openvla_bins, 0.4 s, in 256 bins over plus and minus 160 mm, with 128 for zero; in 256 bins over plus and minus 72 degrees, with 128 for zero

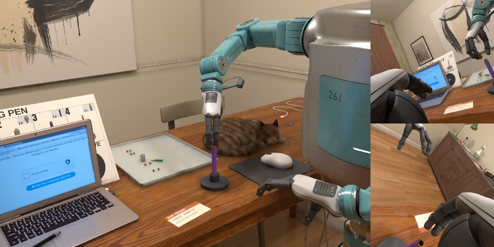R 87 43 1078, 4 95 31, -22 31 -92, 33, tips 14 23 125, 24 71 125, 6 71 125. L 219 178 787, -36 55 75, 81 59 -5, 96, tips 15 12 123, 21 -106 124, 4 -106 125. Base. Camera 535, -4 -95 -31

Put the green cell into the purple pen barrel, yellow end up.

128 114 124 128 128 128 86 128 128 128 128 128 128 128 128 128 128 128 128 128 128 128 255 128 128 128 128 128 128 128 128 128 128 128 128
